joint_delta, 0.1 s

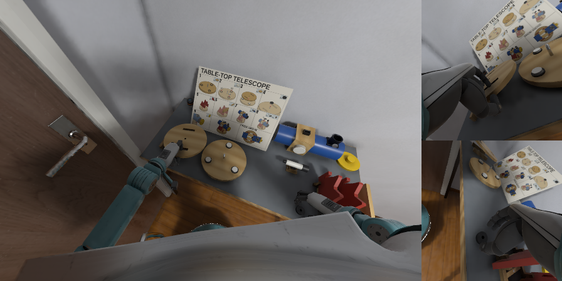R joints -57 31 22 124 59 -33 -33, 185 -370 45, 0 0 -100, 94 34 0, 43, tips 15 18 124, 24 76 125, 6 76 125. L joints 3 17 -29 103 5 -31 16, 462 83 66, 35 -23 -91, -85 33 -41, 14, tips 18 -29 104, 16 -72 110, 7 -45 63. Torso joints 332. Base. Camera 130 -9 653, 55 -7 -83, -13 -99 0

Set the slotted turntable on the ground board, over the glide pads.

R500500500500501500500501t500500500i500500500m500500500 L484465472533466468489486t501486496i504522487m500500500 B500500500
